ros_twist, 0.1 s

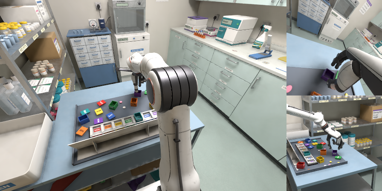R 749 -95 87, 0 0 -100, 89 -46 0, 54, tips 21 28 177, 34 104 178, 9 104 178, -14 57 94, -30 56 84. Base. Camera 22 127 632, 72 -27 -64, -34 -94 0

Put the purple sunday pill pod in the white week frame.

twist: {linear: {x: 0.004, y: 0.000, z: -0.104}, angular: {x: 0.00, y: 0.00, z: 0.00}}
gripper: {position: 0.054}
thumb: {thumb_x: 0.000, thumb_y: 0.000, thumb_z: 0.000}
index: {index_x: 0.000, index_y: 0.000, index_z: 0.000}
middle: {middle_x: 0.000, middle_y: 0.000, middle_z: 0.000}
ring: {ring_x: 0.000, ring_y: 0.000, ring_z: 0.000}
little: {little_x: 0.000, little_y: 0.000, little_z: 0.000}
cmd_vel: {linear: {x: 0.000, y: 0.000}, angular: {z: 0.00}}
